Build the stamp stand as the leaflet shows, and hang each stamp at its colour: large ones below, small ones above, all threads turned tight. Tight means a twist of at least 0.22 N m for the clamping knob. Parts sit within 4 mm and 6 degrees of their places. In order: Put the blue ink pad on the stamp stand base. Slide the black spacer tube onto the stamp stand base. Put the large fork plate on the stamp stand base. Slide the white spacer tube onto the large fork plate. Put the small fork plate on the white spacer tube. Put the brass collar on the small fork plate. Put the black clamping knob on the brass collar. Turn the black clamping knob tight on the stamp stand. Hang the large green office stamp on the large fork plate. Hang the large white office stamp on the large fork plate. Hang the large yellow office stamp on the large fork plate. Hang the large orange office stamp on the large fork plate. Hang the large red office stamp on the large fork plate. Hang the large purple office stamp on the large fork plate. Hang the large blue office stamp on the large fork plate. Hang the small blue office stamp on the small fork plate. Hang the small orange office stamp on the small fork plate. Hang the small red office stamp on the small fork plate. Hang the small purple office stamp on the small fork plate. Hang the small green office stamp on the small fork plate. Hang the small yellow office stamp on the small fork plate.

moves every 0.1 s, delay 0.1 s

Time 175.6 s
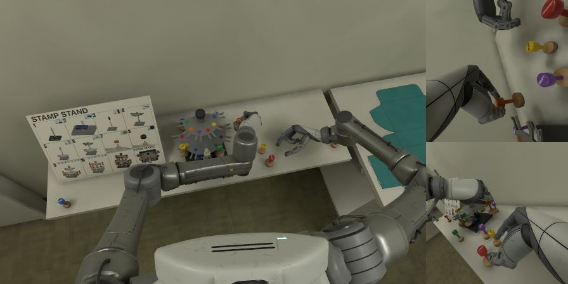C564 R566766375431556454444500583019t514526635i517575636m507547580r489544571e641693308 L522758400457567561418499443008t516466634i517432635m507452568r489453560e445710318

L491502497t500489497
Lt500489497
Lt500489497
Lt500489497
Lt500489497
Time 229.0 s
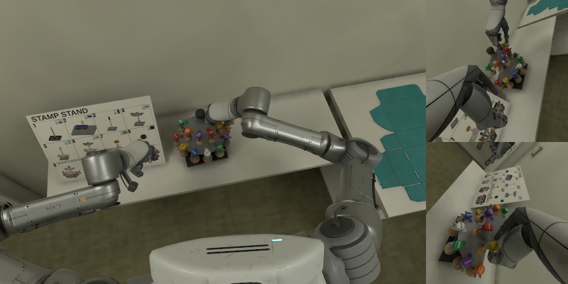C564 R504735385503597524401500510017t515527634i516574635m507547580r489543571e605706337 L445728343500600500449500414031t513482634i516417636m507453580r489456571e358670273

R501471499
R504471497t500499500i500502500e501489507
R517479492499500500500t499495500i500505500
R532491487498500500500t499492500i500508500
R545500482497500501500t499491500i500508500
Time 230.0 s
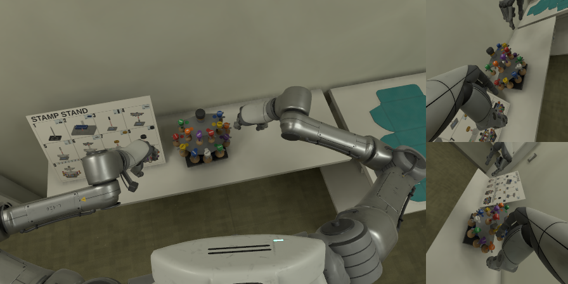C564 R534726373501598518401499510032t513518634i516583636m507547580r489543571e635692319 L446728343500600500448500414031t513482634i516417636m507453580r489456571e358669273

R536504486497500500500
R524503490
R512501495
hold
hold
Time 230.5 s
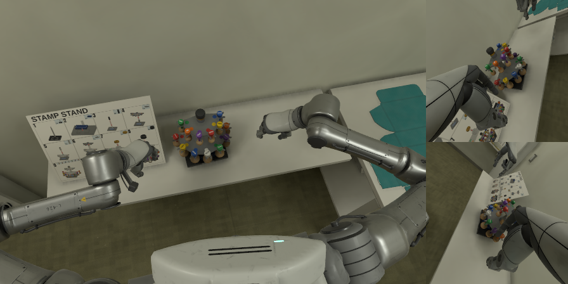C564 R547728368501599515401499510032t513518634i516583635m507547580r489543571e643685310 L446728343500600500449500414031t513482634i516417636m507453580r489456571e358670273

hold
hold
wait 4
R500499498
hold
hold
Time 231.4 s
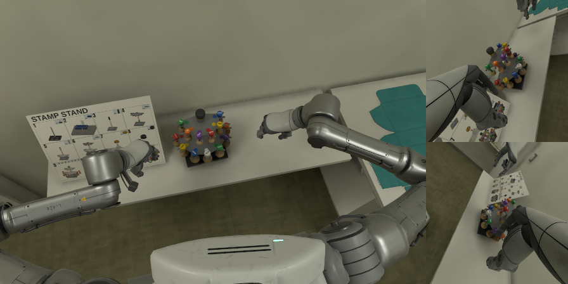C564 R547728367501599515401500510032t513518634i516583635m507547580r489543571e643685310 L446728343500600500449500414031t513482634i516417636m507453580r489456571e358670273

hold
hold
hold
hold
hold
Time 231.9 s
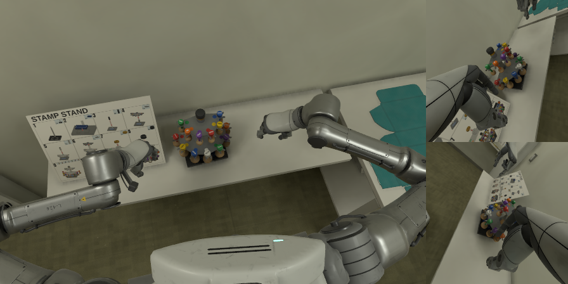C564 R547728367501599515401500510032t513518634i516583635m507547580r489543571e643685310 L446728343500600500449500414031t513482634i516417636m507453580r489456571e358670273

hold
hold
hold
hold
hold
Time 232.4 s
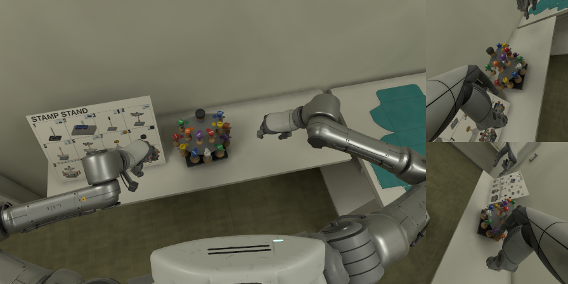C564 R547728367501599515401500510032t513518634i516583635m507547580r489543571e643685310 L446728343500600500449500414031t513482634i516417636m507453580r489456571e358670273

done
